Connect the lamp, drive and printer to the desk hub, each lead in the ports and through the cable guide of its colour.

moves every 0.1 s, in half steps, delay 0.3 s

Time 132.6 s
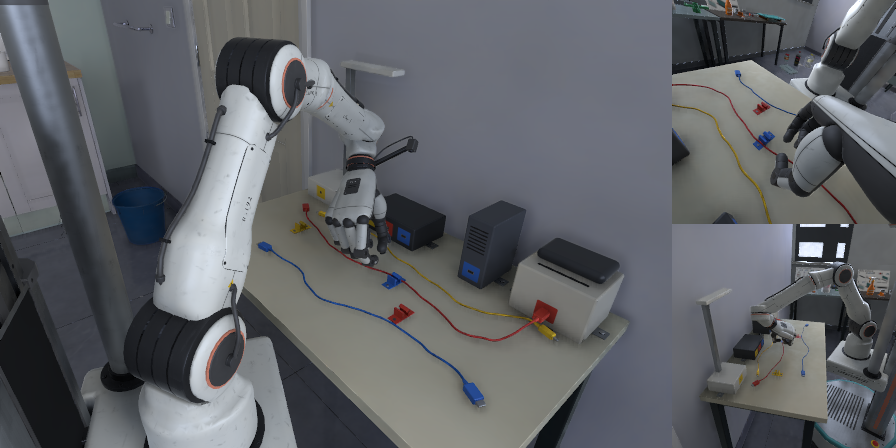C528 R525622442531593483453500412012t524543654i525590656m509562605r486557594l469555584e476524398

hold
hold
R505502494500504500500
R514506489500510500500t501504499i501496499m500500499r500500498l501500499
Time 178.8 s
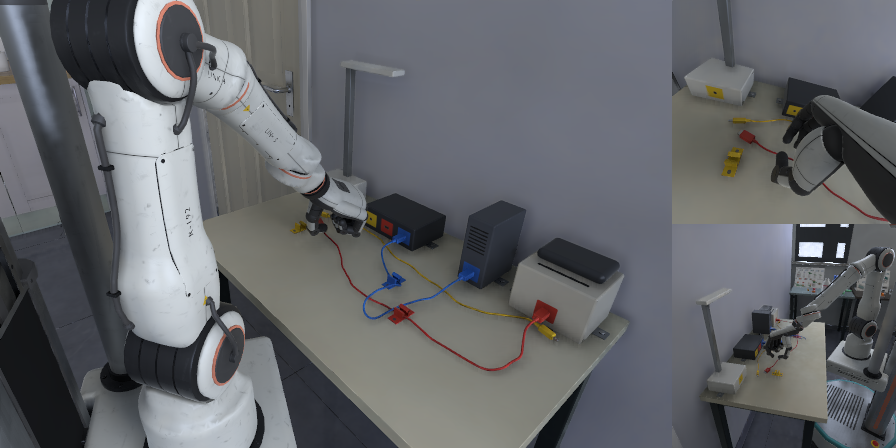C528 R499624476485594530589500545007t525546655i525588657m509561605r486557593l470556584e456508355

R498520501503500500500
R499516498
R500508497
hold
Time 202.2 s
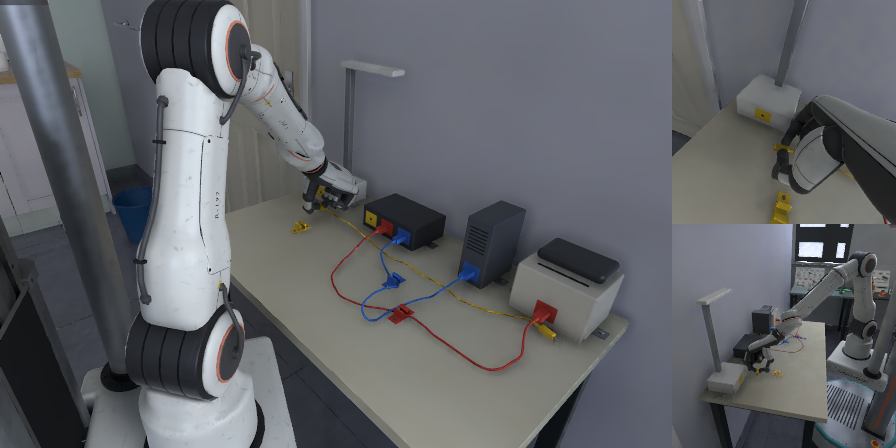C528 R490624506480595524577500564000t525550654i526580656m509564589r485561579l469559572e460512379

R373492536501484502500t500505499i501495498
R370494535501484504500t500505498i501494497
R373496533502486506500t500506498i501493497
R372498531504490505500t500507497
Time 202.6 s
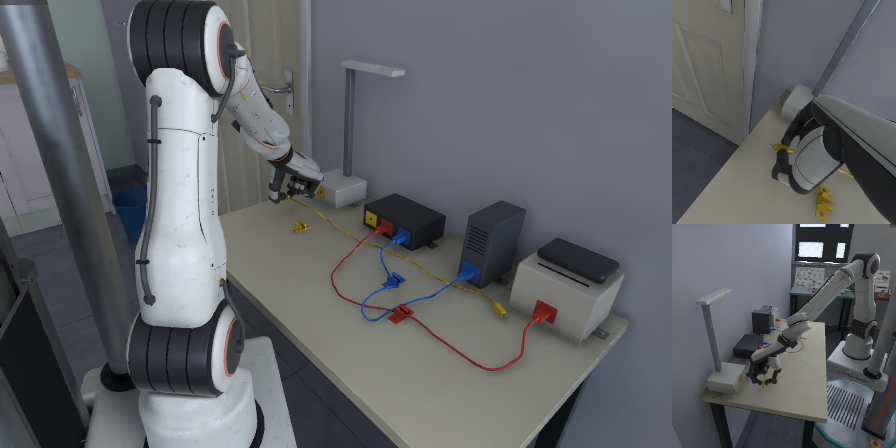C528 R463621515478595521567500574000t525550654i526580656m509564589r485561579l468559572e455514384

R372498531504492505500
R371498530502492503500t500508497i501492496
R374498530502492503500
R372498531504492505500
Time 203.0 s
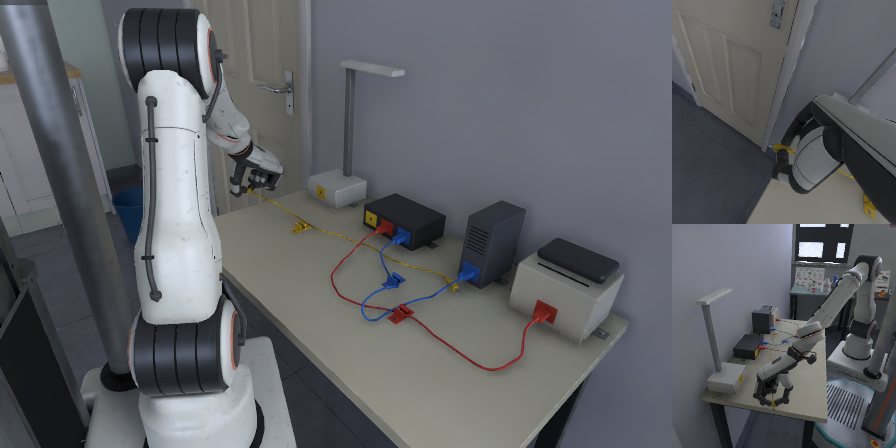C528 R435621523474594520561500579000t525551654i526579656m509564589r485561579l469559572e448517390

R374498530504492505500
R374498530504492505500
R372498531502492506500
R378498532502492506500
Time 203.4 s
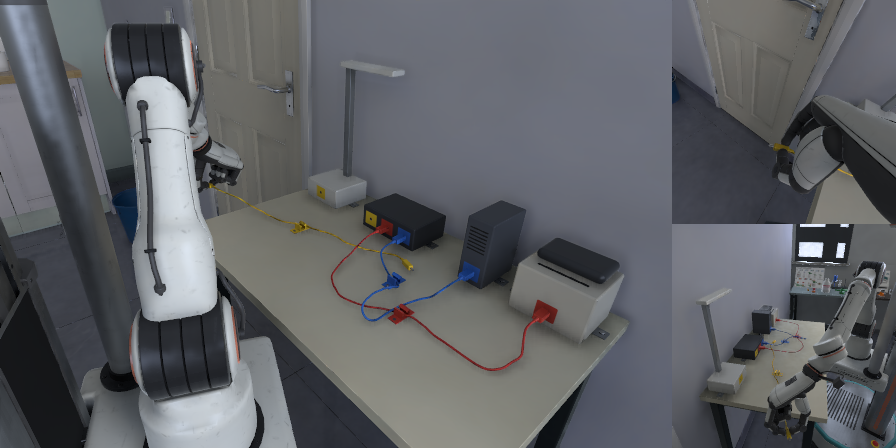C528 R407621530471594520556500583000t525551654i526579656m509564589r485561579l469559572e439522397

R374498537504494505500
R380498541504496505500
R411498552504500505500
R448496563505506504500
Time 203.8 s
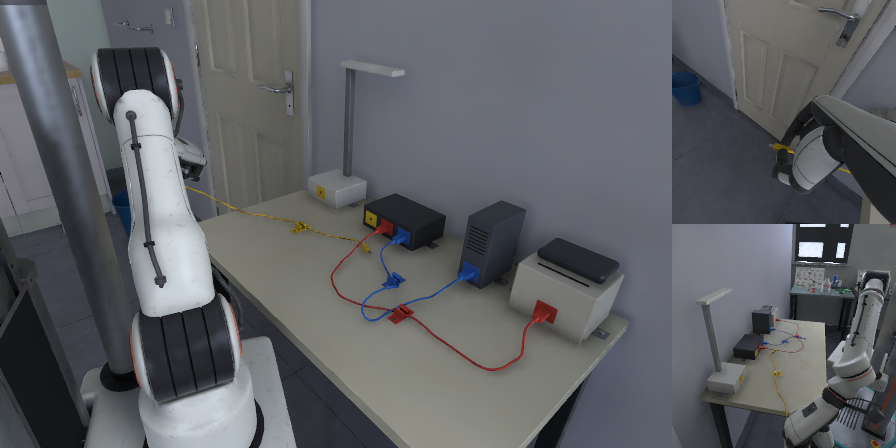C528 R379620537468593519552501586000t525551654i526579656m509564589r485561579l469559572e427532406

R491496563504518502500
R552496541501536502500
R605494517498552501500
R624490487498558501500
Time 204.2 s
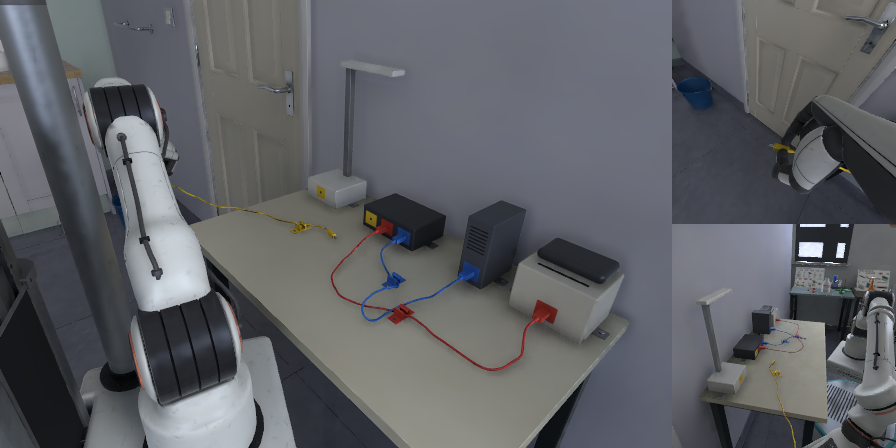C528 R362620547467592520553500585000t525551654i526579656m509564589r485561579l469559572e420545414

R627492464498560497500
R628492453496560495500
R624494451495560496500
R627492452492560496500
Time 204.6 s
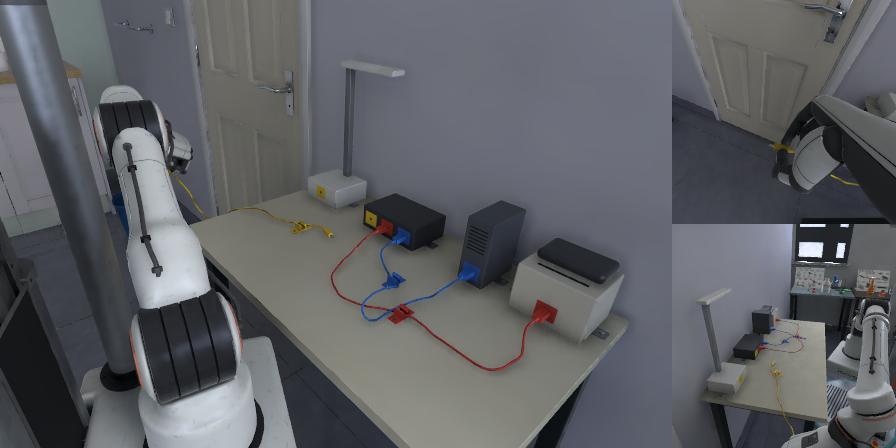C528 R382619551476592531581502558000t525551654i526579656m509564589r485561579l469559572e422546416

R629492450492560496500
R626496450492560496500
R626496450492560496500
R623496452492558496500
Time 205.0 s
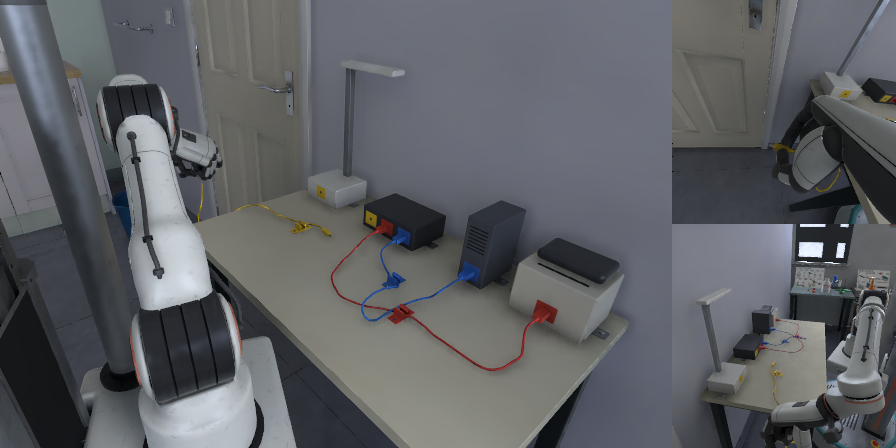C528 R409618541491593535598503519000t525551654i526579656m509564589r485561579l469559572e427541415

R626500450493558498500
R625508448495560496500
R621510447495558496500
R617514445496554498500
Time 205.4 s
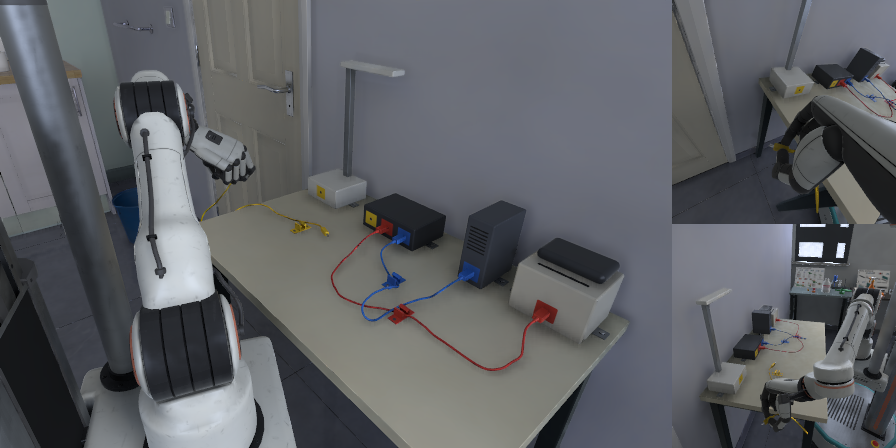C528 R433617532504594533598502481000t525551654i526579656m509564589r485561579l469559572e431541417

R607514449496548498500
R586512458496542498500
R567510466497532500500
R544506476499520498500
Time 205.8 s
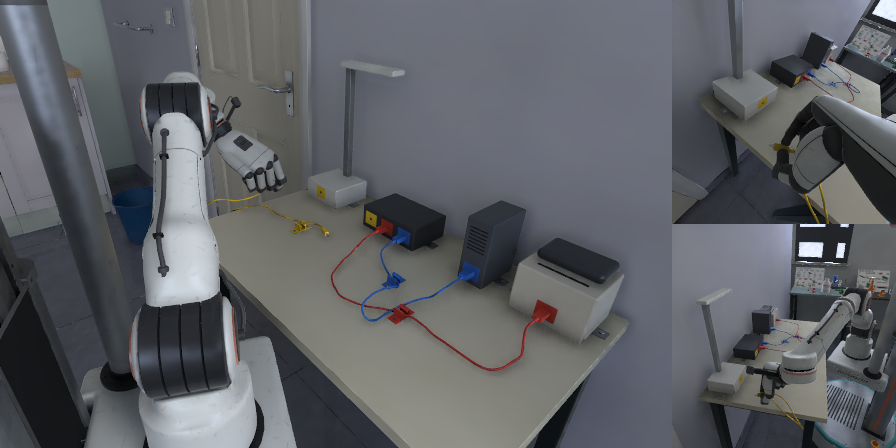C528 R459620521517595526582501442000t525551654i526579656m509564589r485561579l469559572e440542420

R526502485499512498500t500507498
R511502491t500506498i501493497
Rt500503499i501496498
Rr500500501
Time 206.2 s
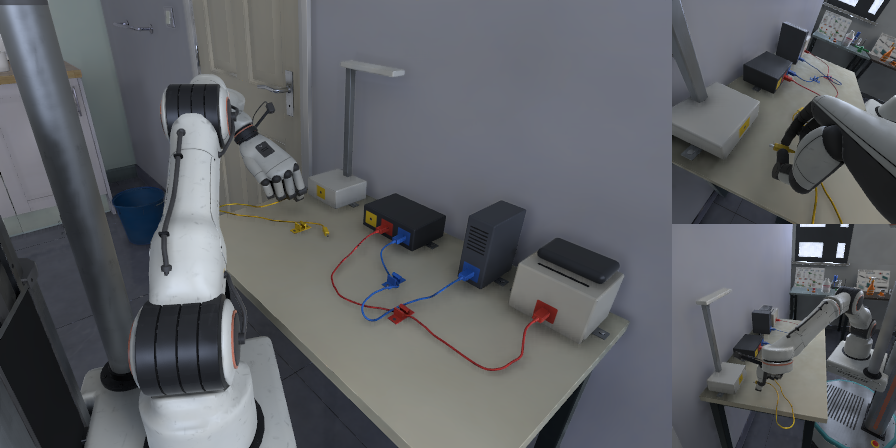C528 R474622514523595521566501425000t525551654i526579656m509564589r485561579l469559572e446543422

Rm500499501l501500501
Rm500499502l501499501
hold
hold
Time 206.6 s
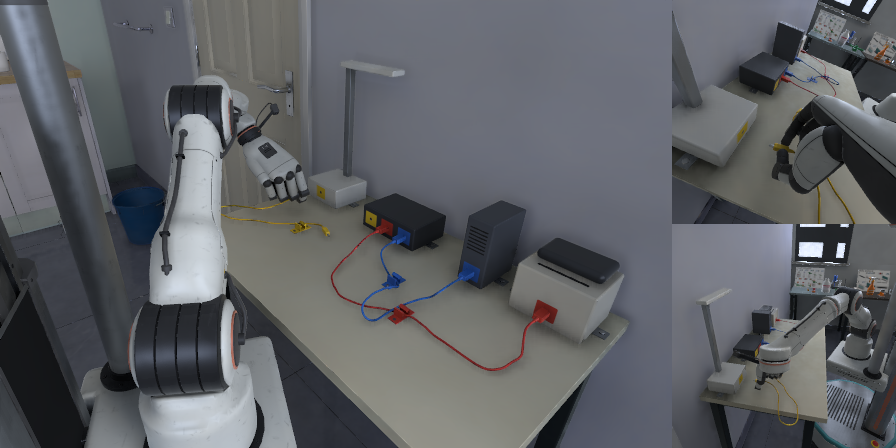C528 R475622513523595520564500423000t525551654i526580657m509564589r485561579l469559572e447543422

R507500502500504500500t500504498i501495498r500499501l501500501
R515502509498510501500t500507497i501493497l501500500
R528506516497516502500m500501499r500500499
R537508525495520504500t500508497i501492496l500501499
R539508528497518502500t501510496i502490495
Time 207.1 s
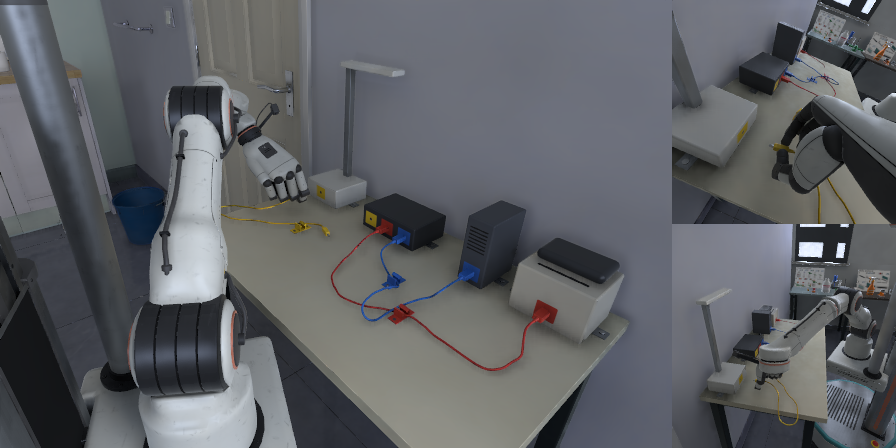C528 R476622514524595519562500422000t525551654i526579657m509563591r486560581l469559574e447546424

R539508528498512501500t501512494i502488493m500500499r500501499
R529504521500506500500t501514494i503486493
R518502514t501515493i503485492
R512498509l501500499
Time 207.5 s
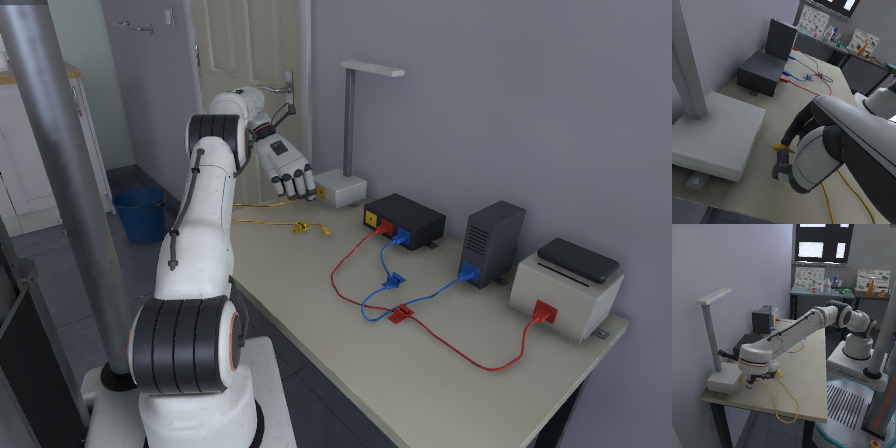C528 R483624519524596513552499414000t525551654i526579657m509564590r486561580l469559573e452565434

R509500505t501510495i502489494m500500499r500501499
R507500502t501507497i502492496
Rt501508496i502491495
Rt501510496i501489494r499500500
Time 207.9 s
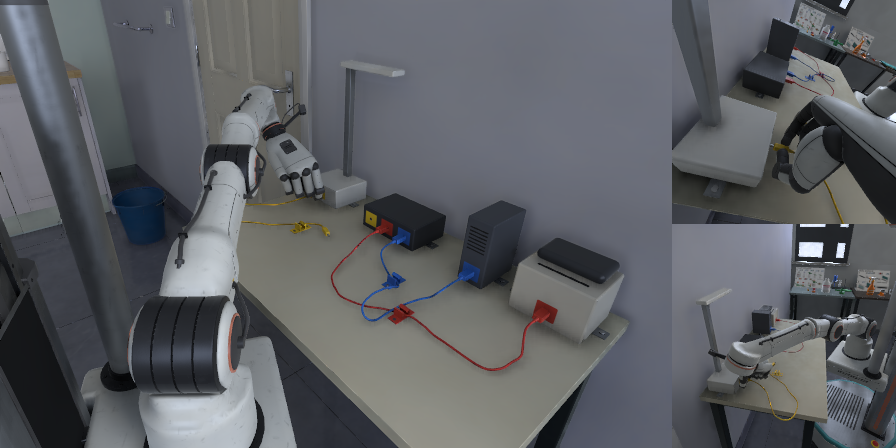C528 R487624522524596512550499414000t525551654i526579657m509564589r486561580l469559572e453575438

Rt501512495i501488493
Rt502514494i503486492
Rt502516493i503484491
hold
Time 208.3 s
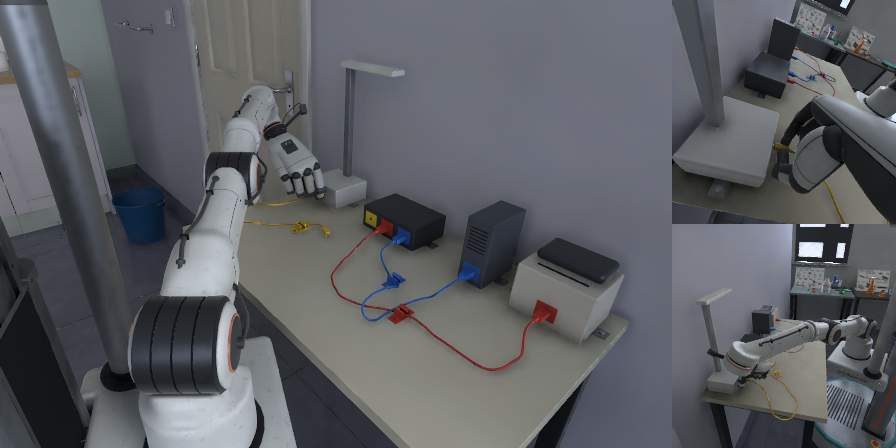C528 R488624523524596513550499414000t525551654i526579657m509564588r486562579l469559572e453576438

R502498496500498500500e500486497
R505500496500494500500
R506498498500490500500
R506500498500488500500
R506500501501490502500
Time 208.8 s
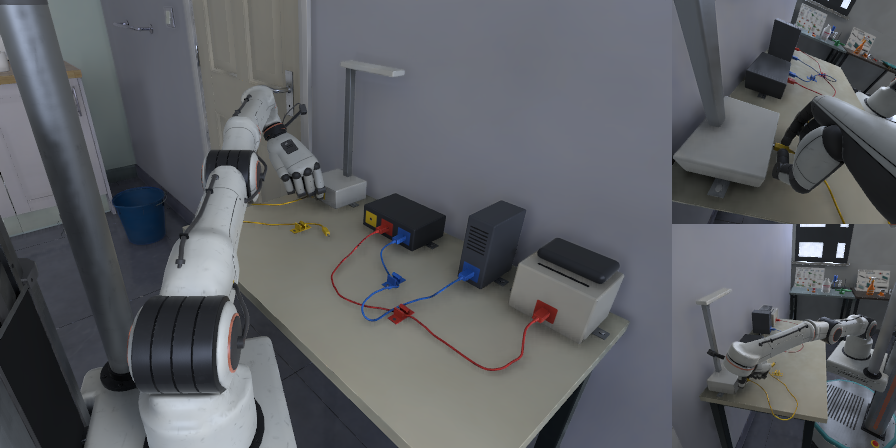C528 R488624523524596513551499414000t525552654i526579657m509564588r485562579l469559572e453575438

R506500501501492502500
R507500502
R507498502
R510500503
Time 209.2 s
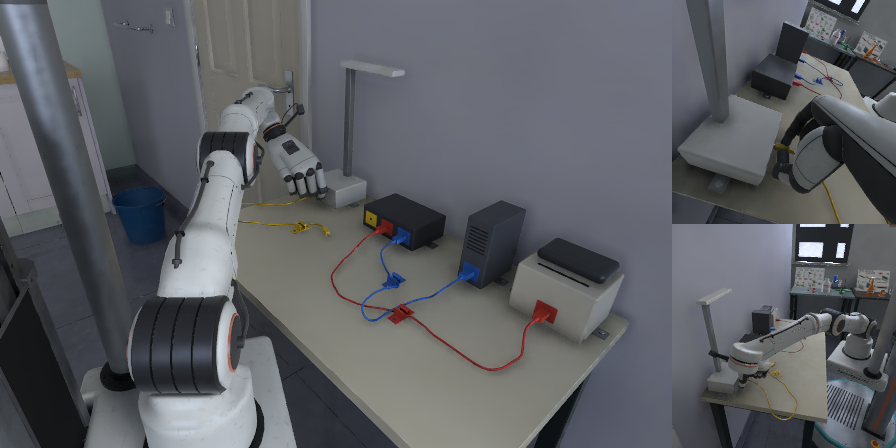C528 R488625523523596515557499418000t525552654i526579657m509564588r485562579l469559572e453566435

R510500503
R508500504500500500500
R510500503
R510502503
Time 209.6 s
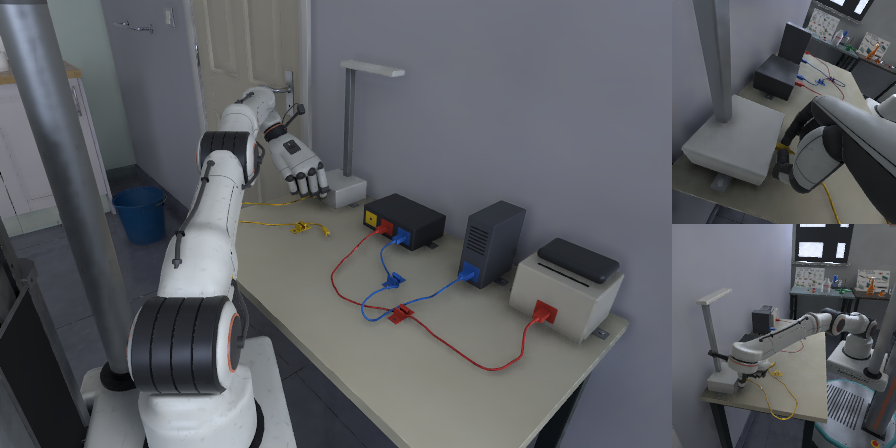C528 R489624524523596515558499419000t524552654i526580657m509564588r485562579l469559572e453566435

R508502501500500500500
hold
hold
R505502496t502508496i502490495
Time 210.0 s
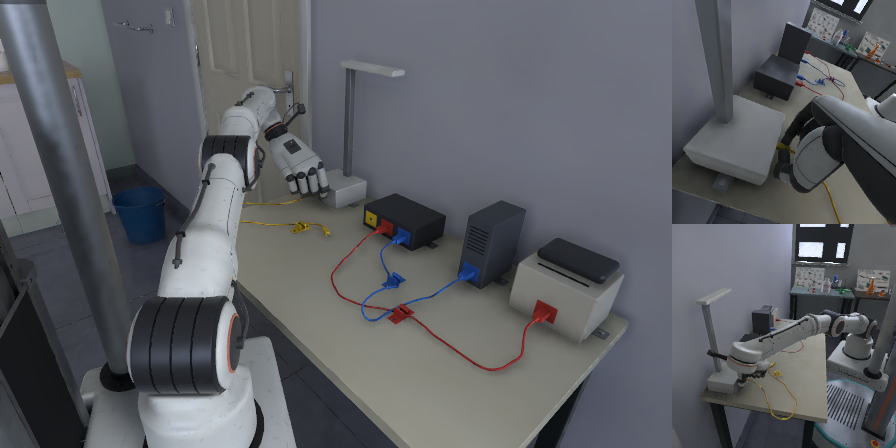C528 R489624524523596515558499418000t523553654i526580657m509564588r485562579l469559572e453568435

R501502494t500501500i500499500l500500501
Rt500499500i500501500l500500501
Rt500498500i500502500l501500500
Rt500498500i500502500l501500499
Rt500497500i500502500
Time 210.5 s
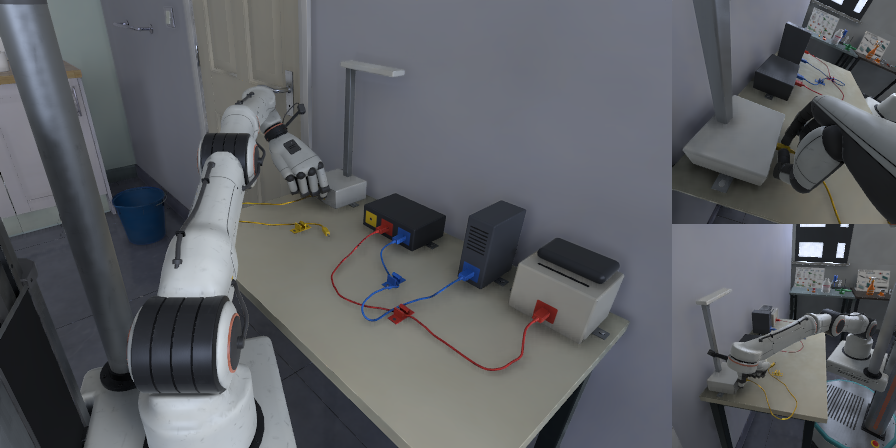C528 R489624524523596515558499418000t524552654i526580657m509564588r485562579l469559572e453566435

Rt500495500i499505499m500499506r500499502l500499502
Rt501496500m500499508r501497508l500499505
R499498496t501499500m500499508r500498505l501497509
Rm499500509r500498508l501499505
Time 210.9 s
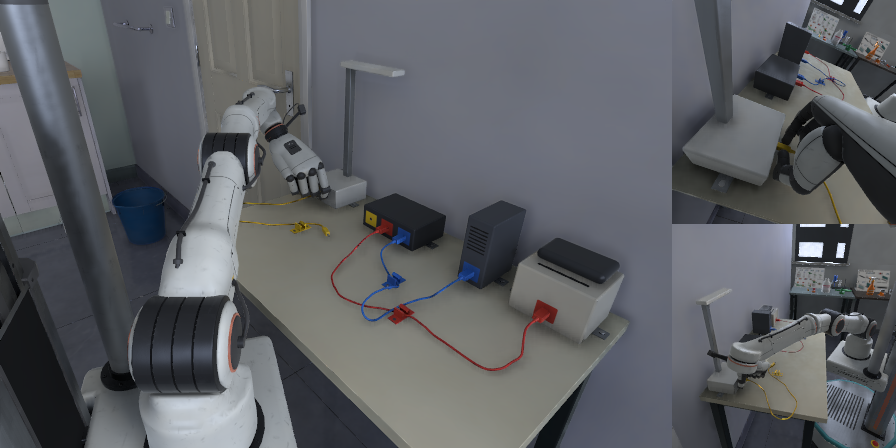C528 R489625524523596515558499418004t523549654i526584657m509564589r485561579l468559572e453566435

R499498496i500499500m499500508r500498507
Ri500499500m500499505r500499507l501500502
Rm500500503r500500503
Rm500500502r500500502l500500502
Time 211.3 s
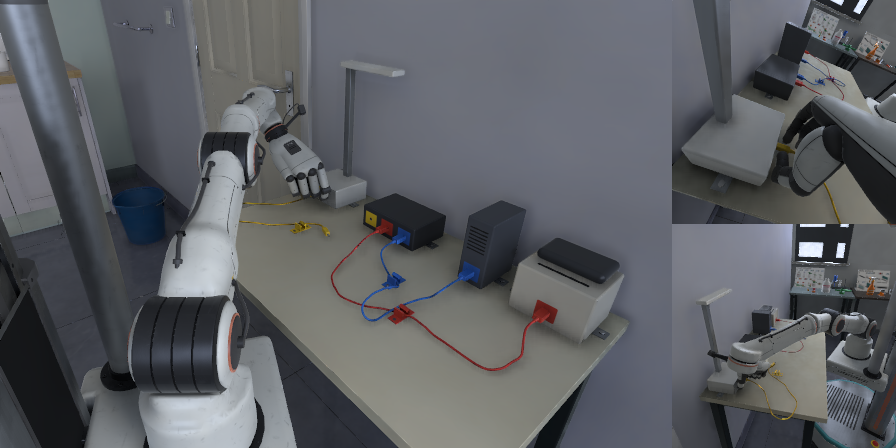C528 R489625524523596515558499418007t524547654i525588657m509562599r486558587l469557580e453566435

R499490496t500498501i500501500l500500502
R498480494
R494468482498502501500t500498500
R488464459498506504500l501499501
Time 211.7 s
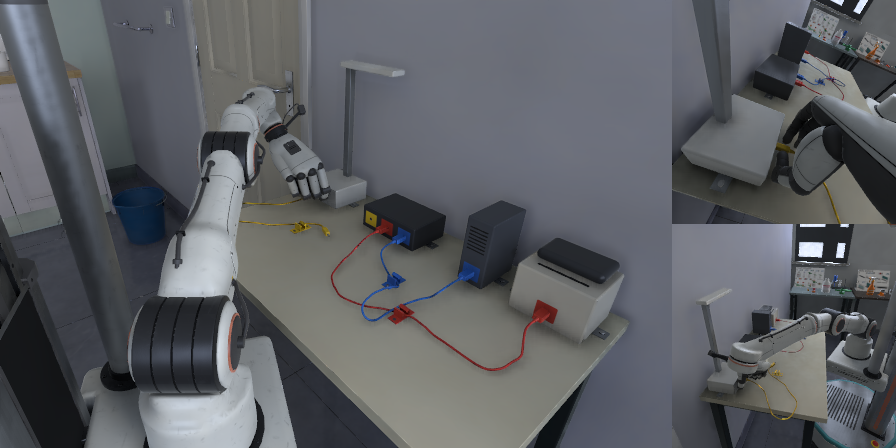C528 R489625524523596515558499418007t524547654i525587657m509562605r486557594l469557582e453565435

R485470428498514507500
R482482402497526510500l501499501
R484496391494536512500
R485500390493548513500
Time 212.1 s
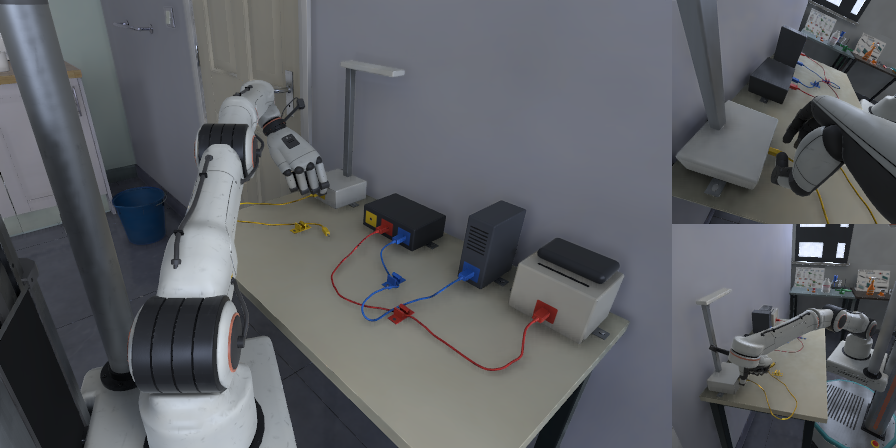C528 R488619520522597514556499417009t524545655i525588657m509562605r486557594l469556583e453559432

R488502400494558512500
R494504424496560511500
R501504443496562511500
R507504464496564508500
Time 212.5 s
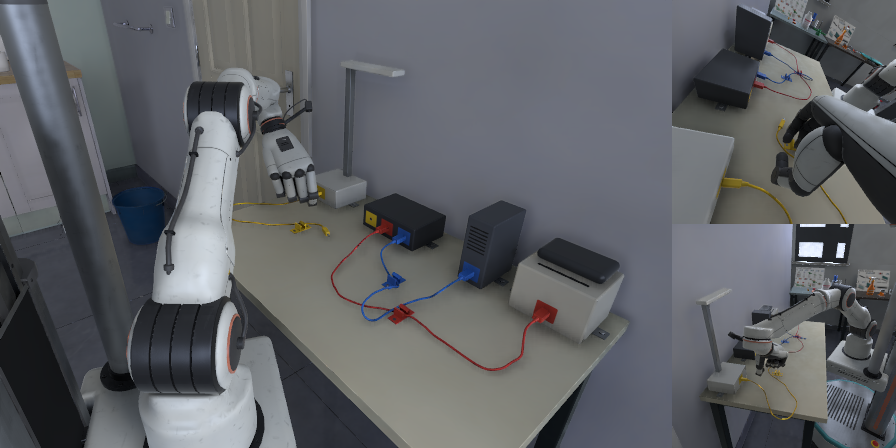C528 R483617496516598507529502404009t524545654i525589657m509562605r486557594l470555584e457538419

R513506477496564505500
R517508489498562504500
R524508499498562501500
R528506506498562501500
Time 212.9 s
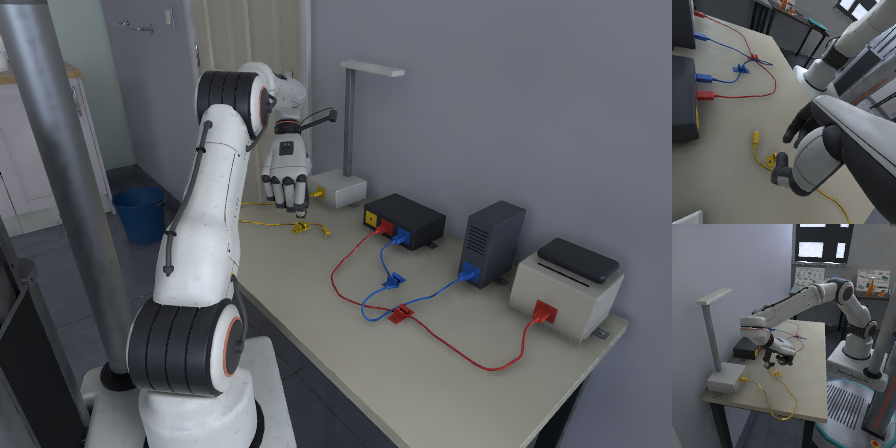C528 R484618485512599499482502402010t524545654i525589657m509562605r486557594l470555584e464539418

R529508511497560500500
R527506515499554498500
R525504516500544497500
R517502512502528499500
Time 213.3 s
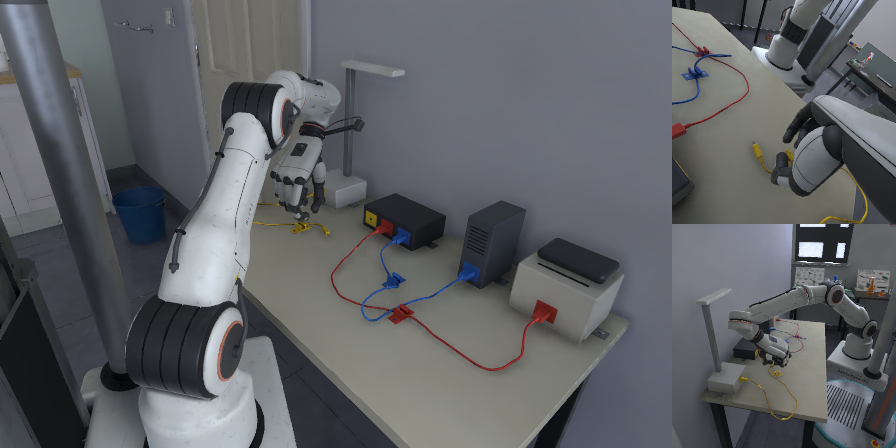C528 R488620485510599492440500420010t524545654i525589657m509562605r486557594l470555584e474544421

R511502507502516499500
hold
hold
hold
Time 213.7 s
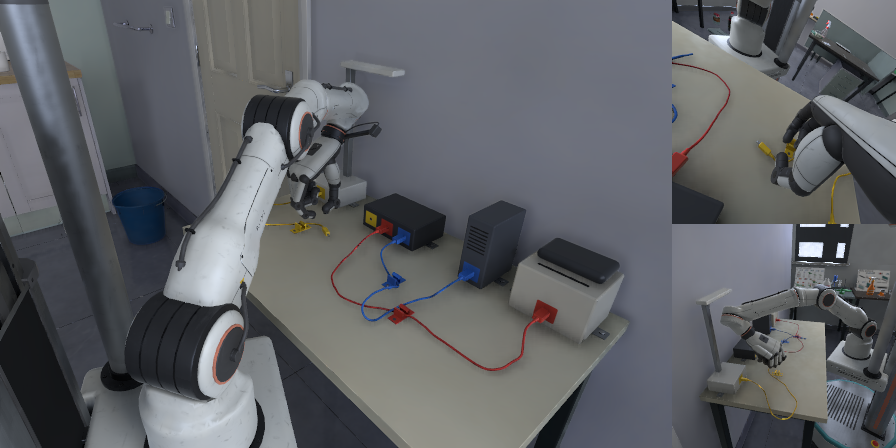C528 R493621488508599488420499440010t524545654i525589657m509562605r486557594l470555584e479548422

hold
hold
hold
hold
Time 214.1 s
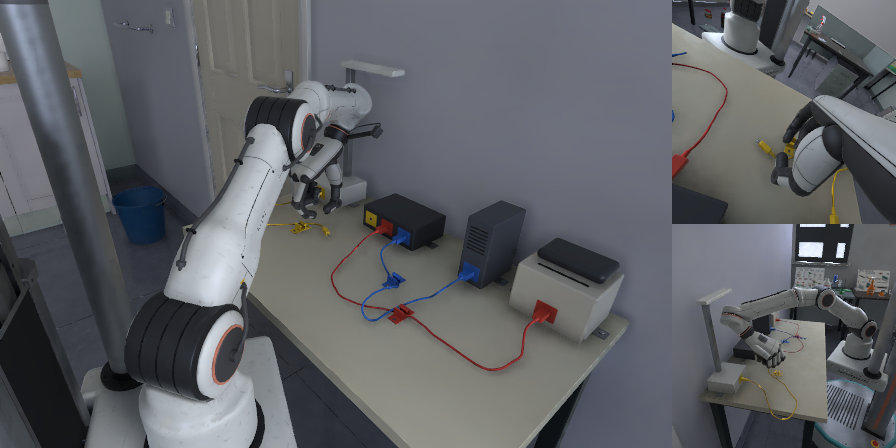C528 R493621488508599489419500441010t524545654i525589657m509562605r486557594l470555584e479547422

R500498500
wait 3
R502502493499502498500
R506508488496506498500
R511518479492510496500
R514524476489512493500
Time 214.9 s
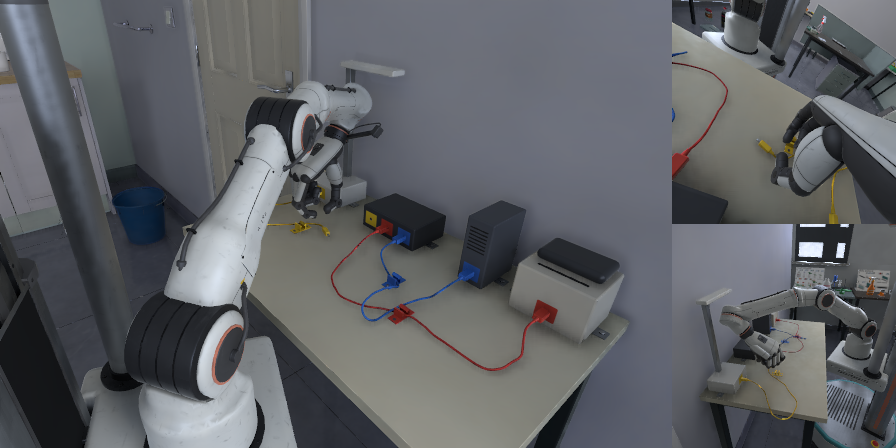C528 R493621488509599489419500442010t524545654i525589657m509562605r486557594l470555584e479548422

R511528481494510495500
R504530489496506498500
R502526493
R500518497
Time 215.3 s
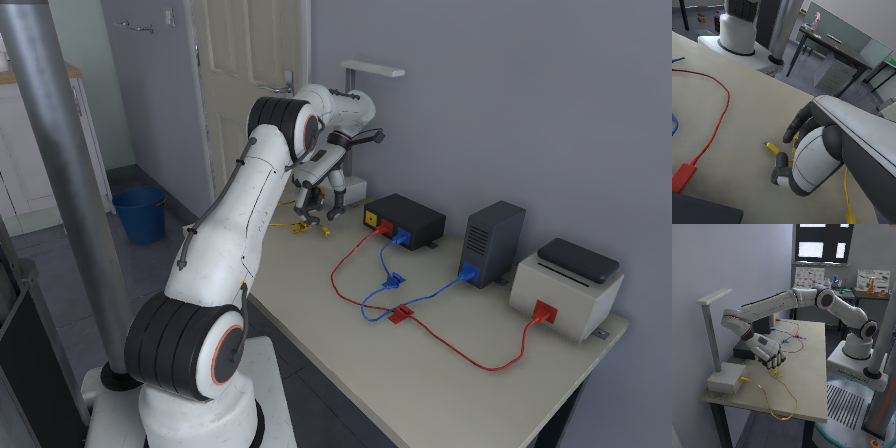C528 R496626484511598482415500448010t524545654i525589657m509562605r486557594l470555584e480548421

R499508498
hold
hold
Rt500504500i500495500
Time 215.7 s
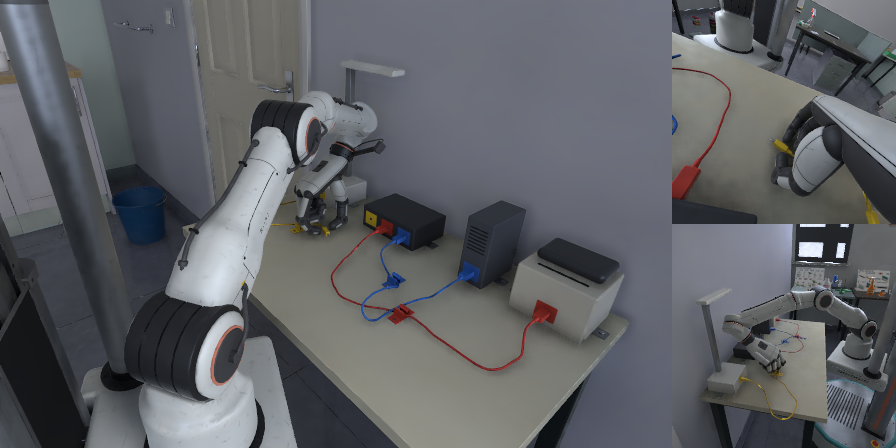C528 R497631483511597480414500449009t524545654i525588657m509562605r486557594l470555584e481549422

hold
Rt500504501
Ri501496501
Rt500502501i501496501
Rt499503500i500495500
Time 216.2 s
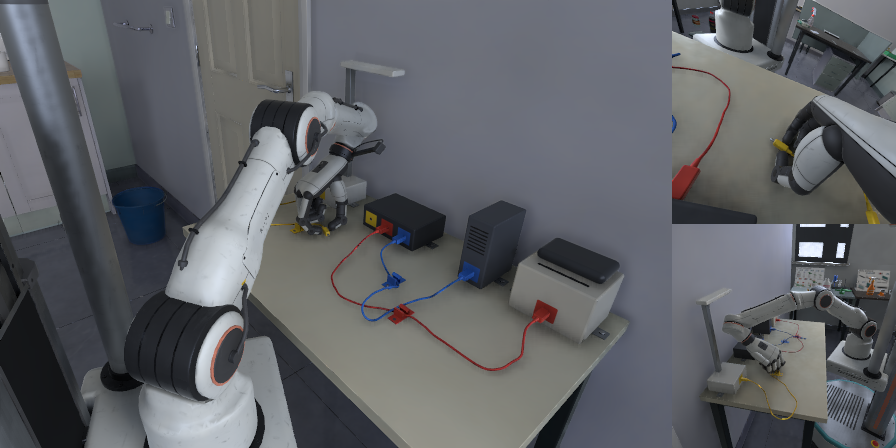C528 R496631483511597481414500449004t525548654i525584656m509562605r486557594l470555584e481549422

Rt500499500i500499500
Rt500502499i500497498m500500499r500500498l500500499
Rt501505498i501495497m500500495r500500496l500500496
Rt501507497i501493496r500500496l501501496
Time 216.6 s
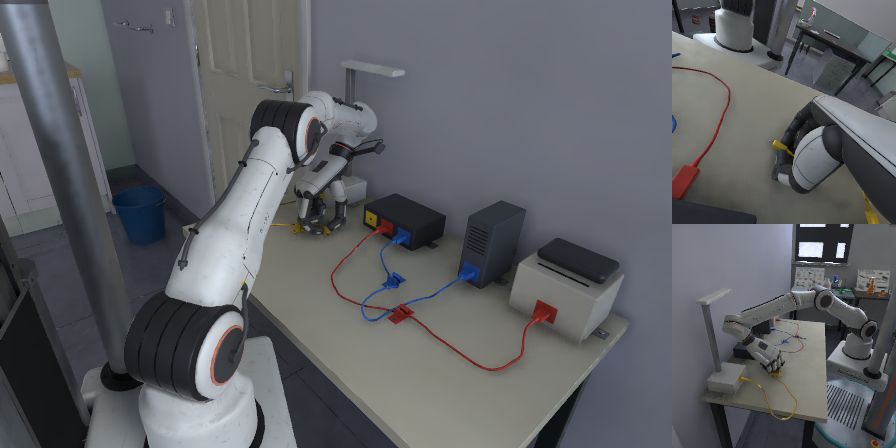C528 R496631483511597481414500449000t525550654i526581657m509562605r486557594l470555584e481549422

Ri501494497m500500495r500500496l501501496
Rt500507498i501493497m500500496r500500496l501501497
Rm500500496r500500496l501501497
Rm500500496r500501496l500501497
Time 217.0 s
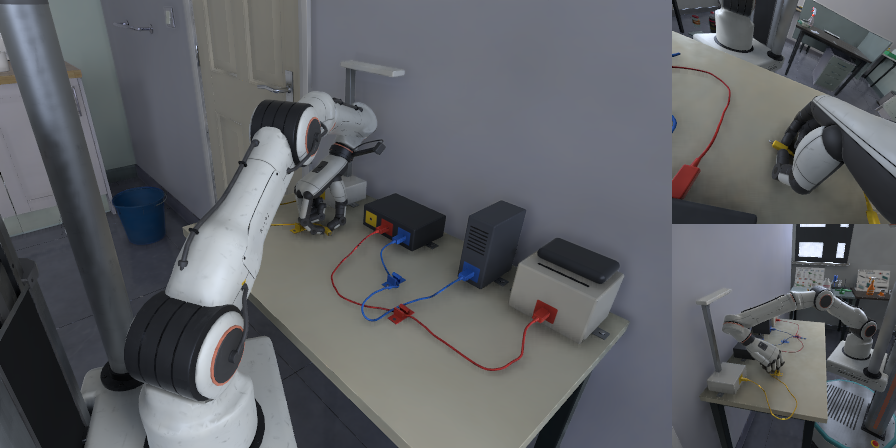C528 R497631483511597481414500449000t525551653i526579656m509562600r486557590l470556580e481549422

Rm500500496r500501496l500501497
R498494497m500500496r500501496l500501497
R498482497m500500496r500501496l500501497
R501470494500488500500t501505498i501494497m500501497
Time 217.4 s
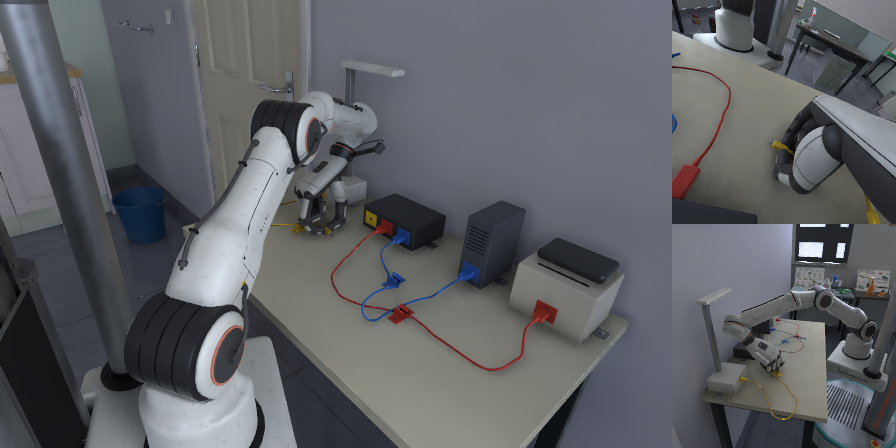C528 R497631483511597481414500449000t524551653i526579656m509562595r486557585l470558576e481549422

R503462488501472502500t501503499i500497499m500501497r499502498l500501498
R505466481501454502500t501502499m500502499
R509478475501442502500t501503499i501496498r499502499
R509488473501434502500t501505498i501495497r500502499
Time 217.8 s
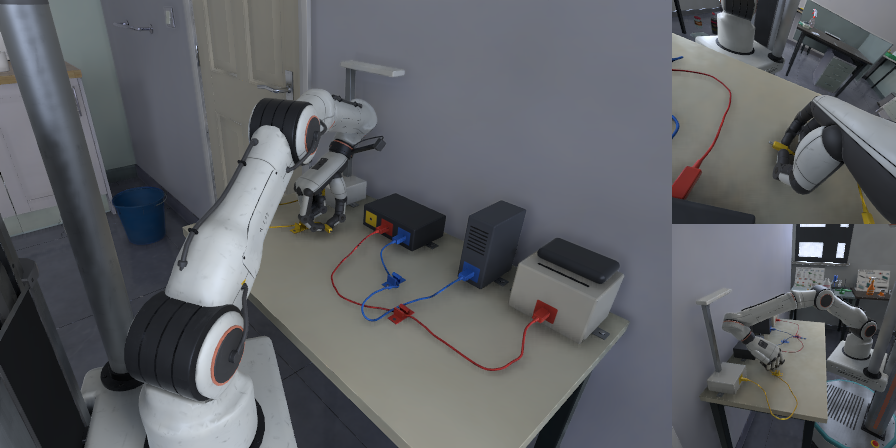C528 R497628483512597481416500446000t524551654i526579656m509562591r486558581l469559573e480548421

R510490474501430502500i501494497
R513490477500430500500t501506498
R514492479499430498500t501507498i501493497
R515494481499432498500
